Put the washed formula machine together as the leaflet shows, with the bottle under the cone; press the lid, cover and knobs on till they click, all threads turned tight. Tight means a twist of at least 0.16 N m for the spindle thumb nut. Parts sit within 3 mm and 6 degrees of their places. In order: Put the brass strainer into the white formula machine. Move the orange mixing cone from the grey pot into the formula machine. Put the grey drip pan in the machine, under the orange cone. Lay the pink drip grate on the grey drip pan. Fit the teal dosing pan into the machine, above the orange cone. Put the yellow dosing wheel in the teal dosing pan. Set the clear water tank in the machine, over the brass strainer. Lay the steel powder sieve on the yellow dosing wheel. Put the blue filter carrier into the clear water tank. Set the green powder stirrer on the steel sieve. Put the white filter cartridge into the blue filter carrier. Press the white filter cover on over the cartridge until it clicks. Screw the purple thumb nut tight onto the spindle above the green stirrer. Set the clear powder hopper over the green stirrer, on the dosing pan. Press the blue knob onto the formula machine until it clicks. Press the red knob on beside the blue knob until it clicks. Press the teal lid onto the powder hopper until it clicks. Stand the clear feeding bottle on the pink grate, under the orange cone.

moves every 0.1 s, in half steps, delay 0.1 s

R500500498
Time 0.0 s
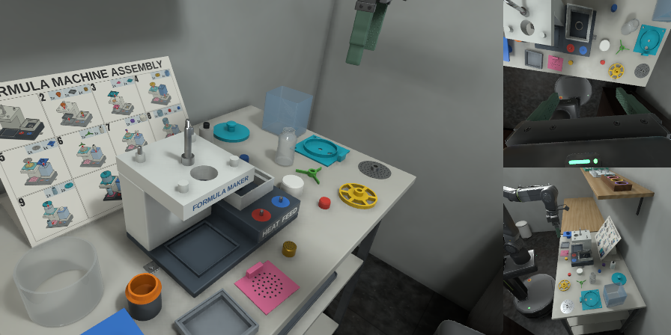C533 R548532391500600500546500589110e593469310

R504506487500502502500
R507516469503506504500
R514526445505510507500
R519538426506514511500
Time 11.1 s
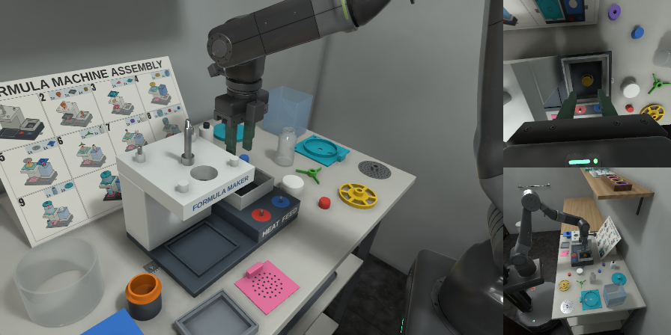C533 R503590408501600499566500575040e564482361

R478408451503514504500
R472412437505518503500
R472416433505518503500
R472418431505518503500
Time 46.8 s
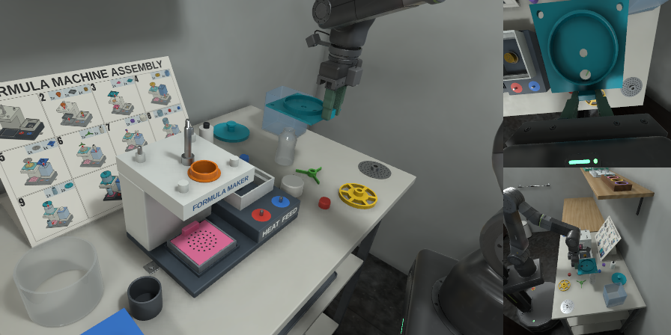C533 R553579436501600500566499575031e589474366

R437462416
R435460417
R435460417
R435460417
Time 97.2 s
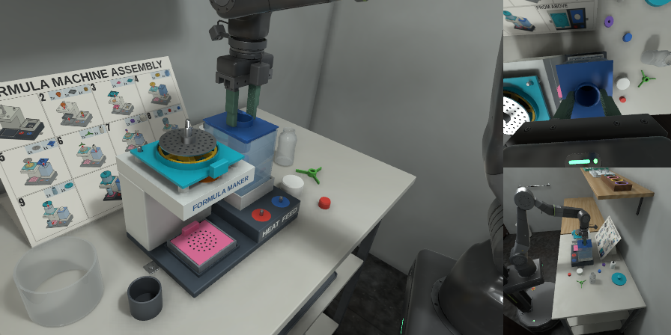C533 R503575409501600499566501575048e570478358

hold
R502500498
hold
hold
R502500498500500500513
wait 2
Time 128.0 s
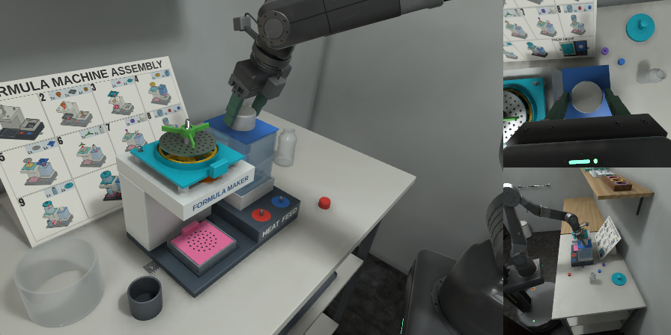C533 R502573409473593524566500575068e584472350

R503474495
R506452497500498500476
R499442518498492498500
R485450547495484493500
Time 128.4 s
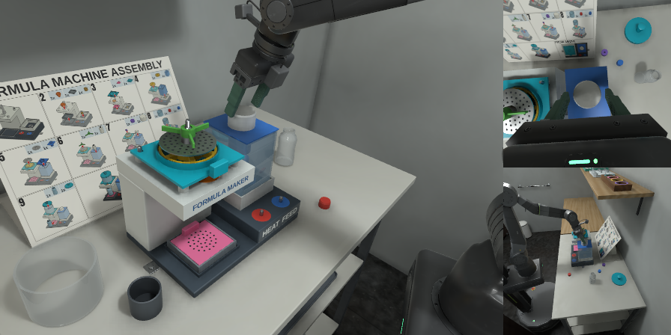C533 R503566409472593523565500576068e587471349

R470476571492476489500
R462504587492472489500
R465532588494470487500
R469554579494470487500
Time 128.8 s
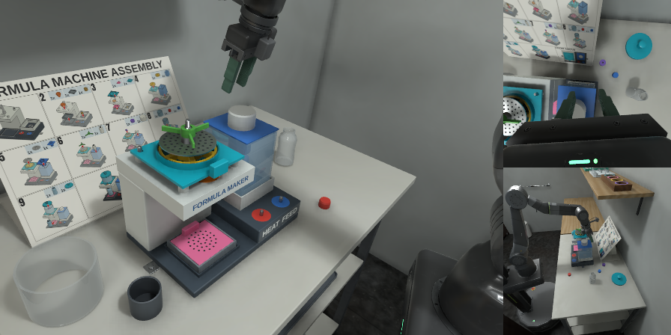C533 R496563426476596513550500587044e578475358

R474574567494470487500
R480586556496468486500
R484594545498468486500
R488598538498470486500
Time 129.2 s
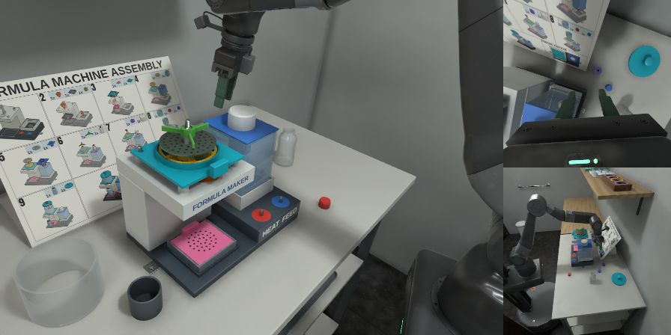C533 R491580440485599504527500596044e561487373

R488598538498470486500
R488598538498470486500
R489596534500472486500
R490592528502474488500
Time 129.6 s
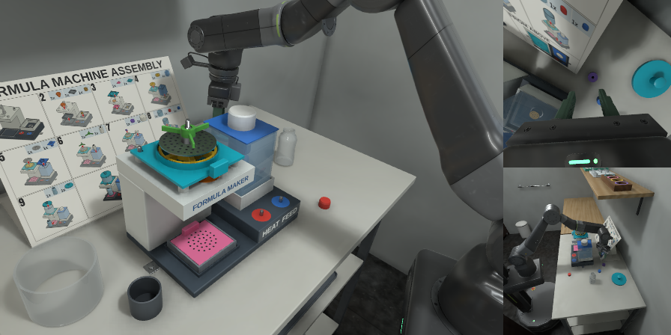C533 R488602449496600500505501600044e548502385

R494574517501484494500
R499552506
R502524502
R502508498
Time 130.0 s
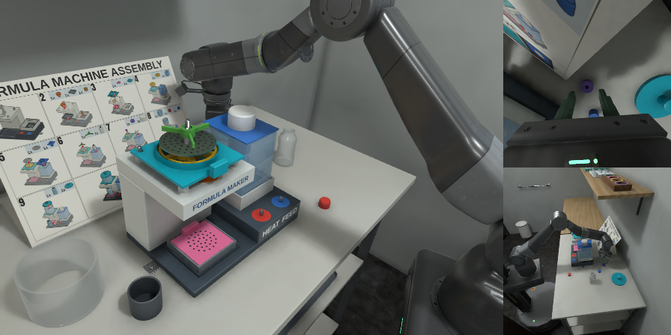C533 R487617452500600500495500600044e541513391

R500500498
hold
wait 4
R502496498
hold
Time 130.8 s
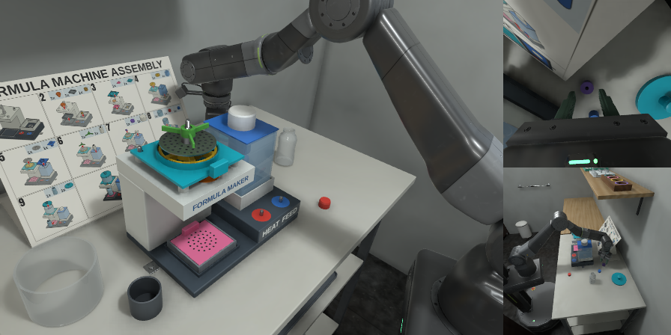C533 R486618452500600500495500600044e540514391

hold
hold
R500520498
R500540498
R500544498
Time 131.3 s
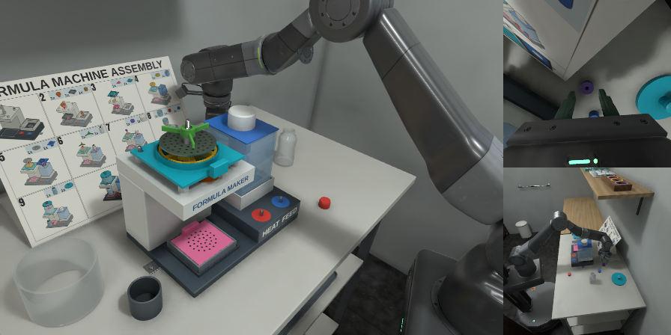C533 R486619452500600500495500600044e540515391

R500534498500500500474
R502520498
R502508498
hold
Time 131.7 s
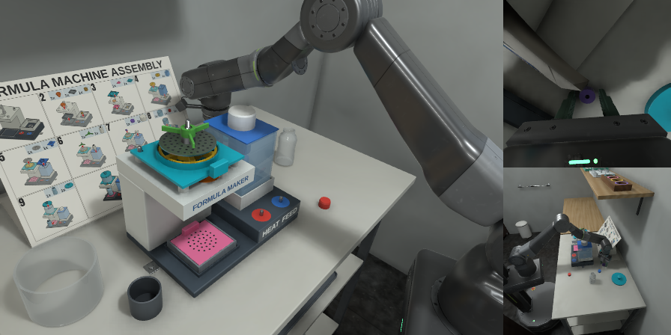C533 R486627452500600500495500600044e538518393

hold
hold
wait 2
R501474496
R501446494502502500500
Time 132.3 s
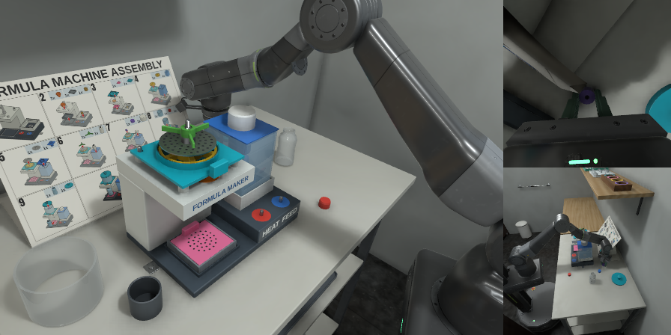C533 R486627452500600500495500600028e538519393

R501418480502508500500
R499402466500514500500
R497396456500520500500
R499400450500522500500
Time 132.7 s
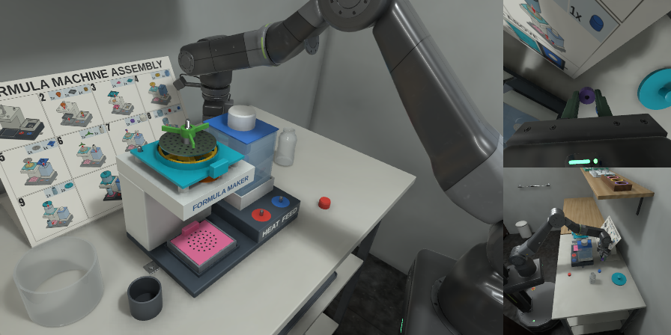C533 R486608447500600501503499600028e542509387

R498402446498522500500
R498402444498524500500
R497406438500524500500
R496410434500522500500
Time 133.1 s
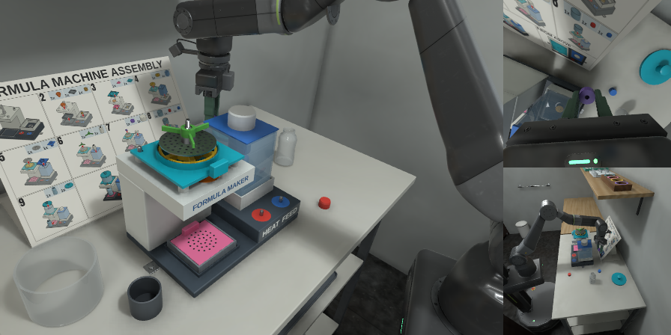C533 R485587435500600500521500598028e549497377

R497416426498522500500
R496424420498524498500
R497436410500524498500
R496446404500522500500
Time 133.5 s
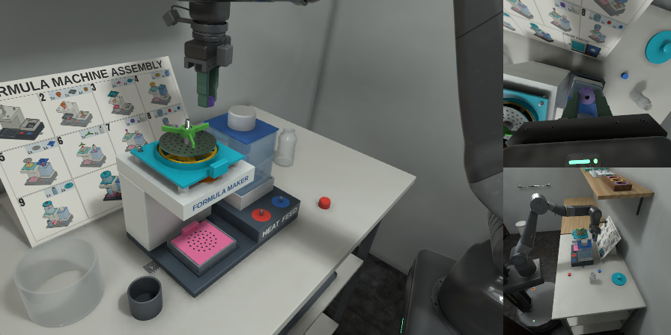C533 R484570418500600500538500593028e555488367

R495450400500522500500
R495454398498524500500
R495456398498524500500
R495456400500522500500
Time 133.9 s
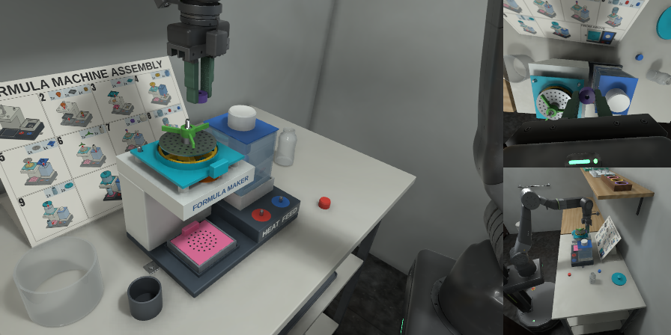C533 R482559396500600500554500584028e561482355

R495466402500522500500
R497478411498520500500
R498506444
R500528476
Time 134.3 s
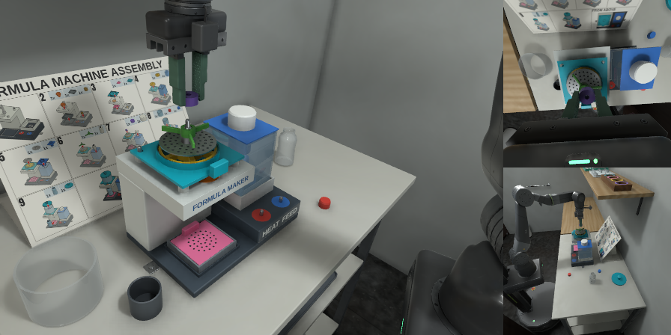C533 R481553376500600500566500575028e566478346

R501526494
hold
R504500499
hold
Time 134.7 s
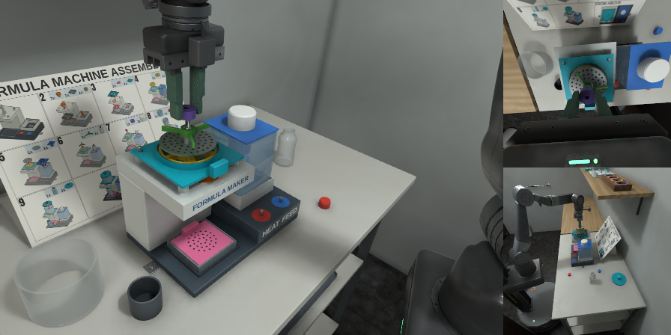C533 R480558375500600499566500575028e566479345

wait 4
R502498502
hold
R504500501
hold
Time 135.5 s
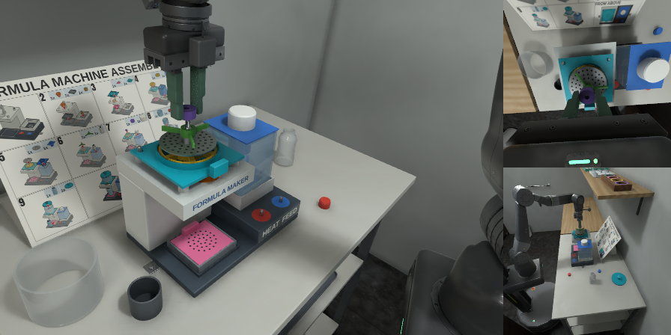C533 R480558375500600500566500575028e566479345

hold
R502506500500502502500
R504512499
R504512499
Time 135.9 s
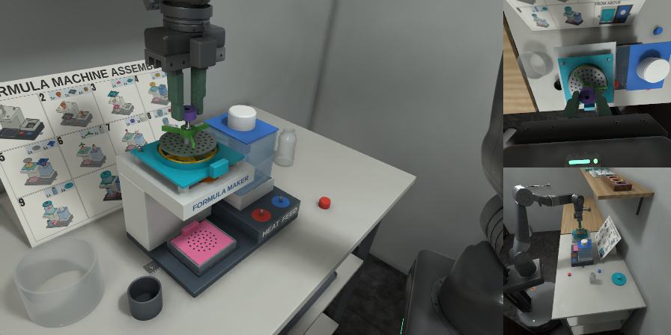C533 R481559375500600500566500575028e566478345

R502510500
hold
hold
R502500500502544500500
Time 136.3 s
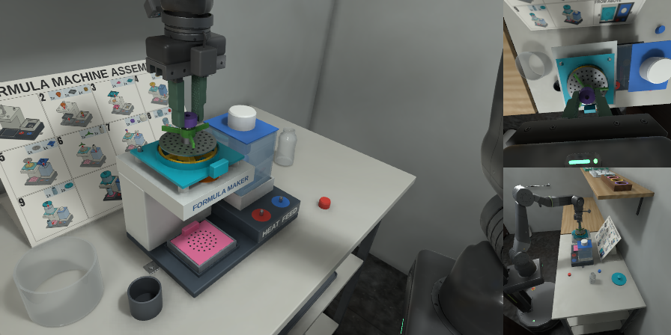C533 R481561375500600500566500575028e565479345

R502500500502586500500
R502500500500602500500
R502500500500604500500
R502500502500604500500
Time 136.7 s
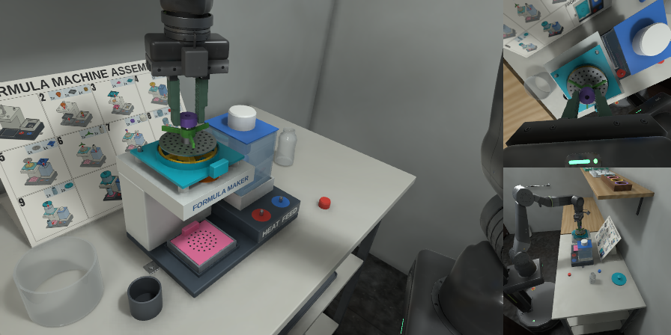C533 R481561375500600500594500533028e565479345

R504500501500602500500
R504500501502604500500
R504500499500604500500
R504500499500604500500
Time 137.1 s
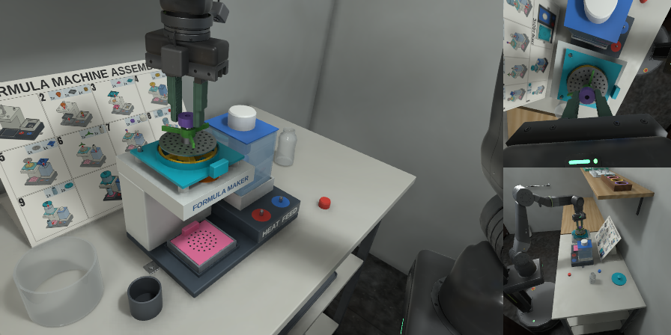C533 R481561375500600500590500457028e565479345

R504500499500604500500
R504500499500604500500
R504500499500596498500
R504500499500560500500
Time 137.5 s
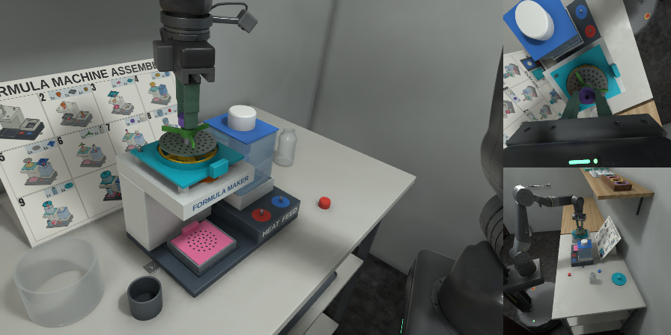C533 R481561375500600500533500406028e565479345

hold
hold
hold
R504500499500500498510
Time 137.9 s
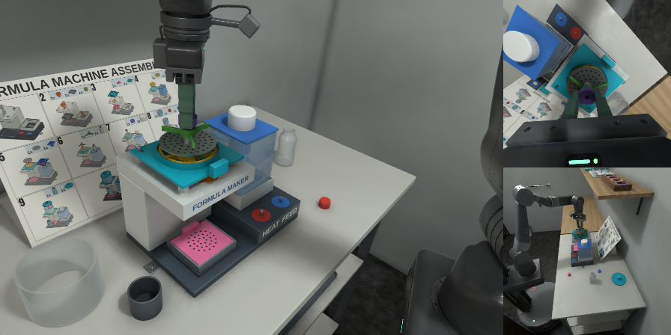C533 R481561375500600500507500400028e565479345

hold
hold
hold
hold
hold
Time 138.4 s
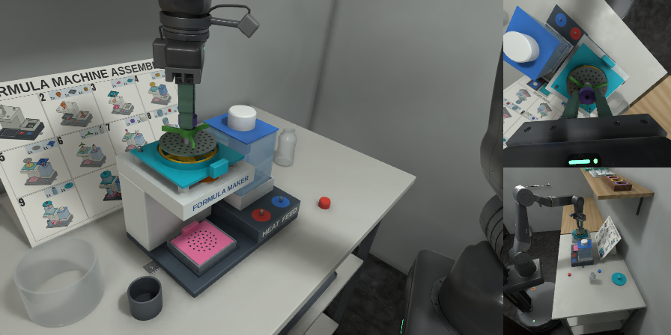C533 R481561375501600500507500400028e565479345

hold
hold
R502498500500476502500
R502498500498434502500
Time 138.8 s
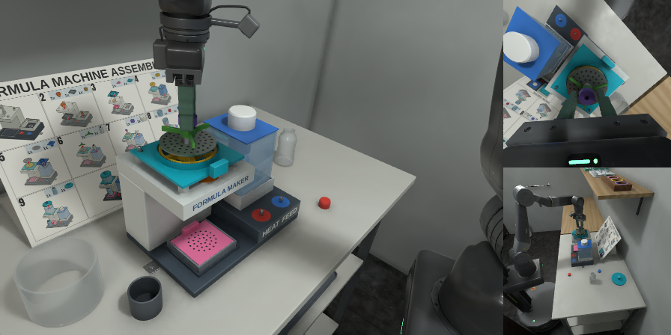C533 R481561375501600500509500400038e565479345

R504498499498406500500
R502500502500398500500
R502500500500398500500
R504498499500398500500
